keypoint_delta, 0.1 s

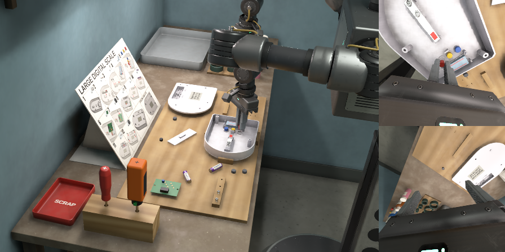R 232 737 1702, -9 99 11, -79 0 -61, 110. L 223 876 1417, 0 100 0, -45 0 89, 12. Base. Camera 936, 3 53 85, 100 -5 0

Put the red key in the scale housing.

R500500500 L500503500505500488494500510 B500500500
